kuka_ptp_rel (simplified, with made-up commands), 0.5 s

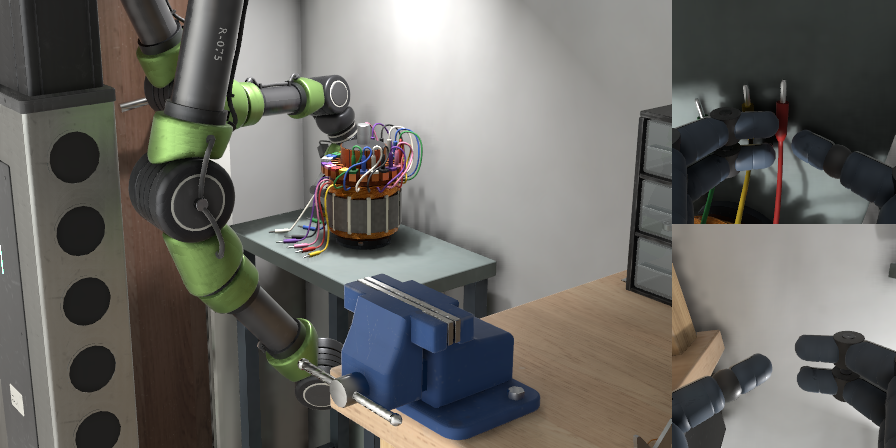R joints 4 -22 62 -141 -57 66, 391 -283 -2, 100 7 0, -7 100 1, 14, tips 0 -16 130, 12 15 131, -12 15 131. L joints 13 19 66 12 -60 162, 582 311 3, -23 -5 -97, 97 -6 -22, 8, tips 0 13 129, 12 -12 130, -12 -12 130. Torso joints 665. Base. Camera -619 -1353 672, 55 77 -32, 81 -59 -1

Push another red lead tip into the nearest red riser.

L: PTP_REL {A1 0.11, A2 -0.24, A3 0.52, A4 -1.67, A5 0.24, A6 1.99}
L: GRIP(9.1)
